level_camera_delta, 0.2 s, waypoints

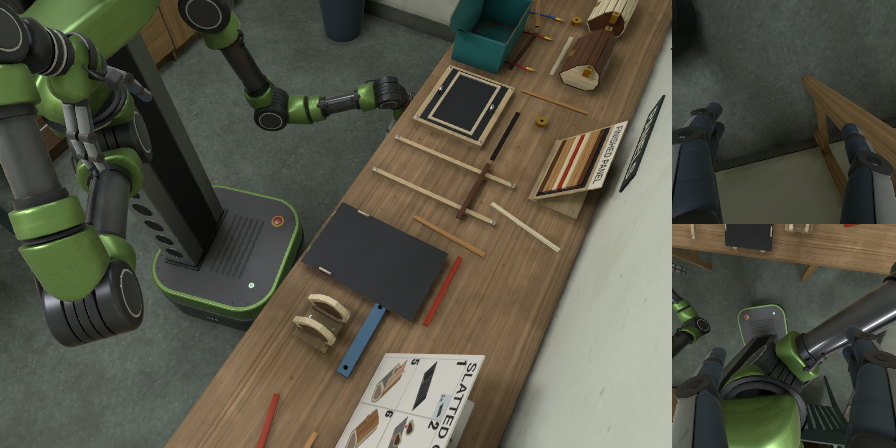R -365 551 512, 12 99 -1, -33 3 -94, 126, tips 0 -75 146, 12 74 147, -12 74 147. L 176 1202 1051, 8 100 -1, 80 -6 60, 126, tips 0 75 145, 12 -74 147, -12 -74 147. Camera 1776, -4 86 51, 100 5 0

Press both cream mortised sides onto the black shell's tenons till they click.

R500500500t500505500i500495500m500495500 L499500500500500500500t500495500i500505500m500505500
